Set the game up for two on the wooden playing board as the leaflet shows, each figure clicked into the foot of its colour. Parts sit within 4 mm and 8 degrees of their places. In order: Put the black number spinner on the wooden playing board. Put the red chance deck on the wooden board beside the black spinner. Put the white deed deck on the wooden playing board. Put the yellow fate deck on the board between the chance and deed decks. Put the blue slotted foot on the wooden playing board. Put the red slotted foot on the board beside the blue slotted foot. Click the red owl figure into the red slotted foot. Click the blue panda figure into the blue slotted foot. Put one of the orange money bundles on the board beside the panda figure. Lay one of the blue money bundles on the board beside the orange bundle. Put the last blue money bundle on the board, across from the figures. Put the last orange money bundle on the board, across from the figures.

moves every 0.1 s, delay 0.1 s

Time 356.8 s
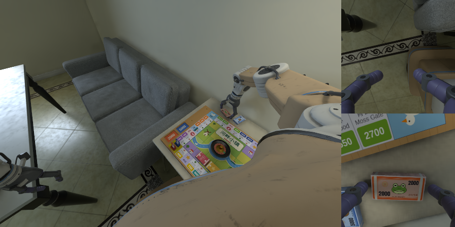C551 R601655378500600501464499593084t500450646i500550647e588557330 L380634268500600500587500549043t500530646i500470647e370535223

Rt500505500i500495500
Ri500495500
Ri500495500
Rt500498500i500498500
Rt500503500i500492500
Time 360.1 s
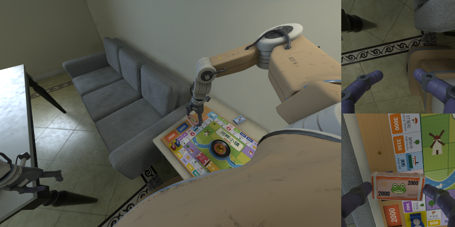C551 R531634345500600499563499422072t500455646i500543647e574533337 L380634268500600500587500549043t500530646i500470647e371535223

R466499482500454501500
R467499482500454501500
R466499482500453501500e460495499
R466500483500453500500
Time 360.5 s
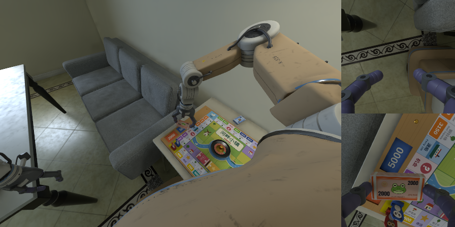C551 R516634338500600499598500478072t500455646i500543647e560531338 L380634268500600500587500549043t500530646i500470647e371535223

R469506484500454500500
R471513485500453501500
R479524488500453501500e472519496
R487530493500456501500e483529497
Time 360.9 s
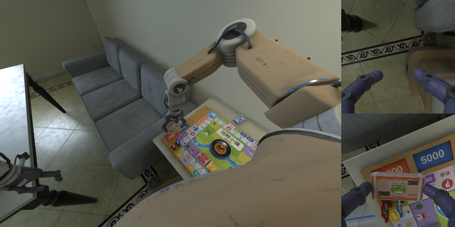C551 R505639332501600500590499543072t500455646i500543647e546534336 L380633268500600500587500549043t500530646i500470647e371535223

R495528497500472501500e491529498
R500523498e495522498
R501512499e499513499
hold
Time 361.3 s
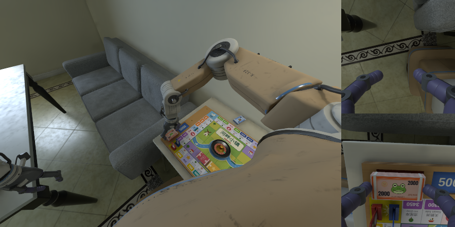C551 R503649331501600500577500564072t500455646i500543647e543543335 L380634268500600500587500549043t500530646i500470647e371535223

hold
hold
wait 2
R502499500
R503499500
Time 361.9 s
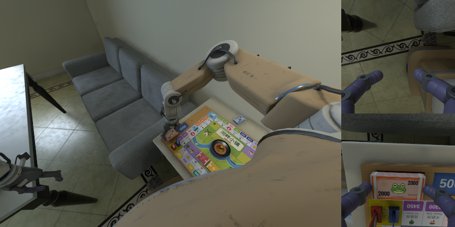C551 R503649332500600500577500564072t500455646i500543647e544544336 L380634268500600500587500549043t500530646i500470647e371535223

R503499500
hold
hold
R502500500500499500500
R502501500
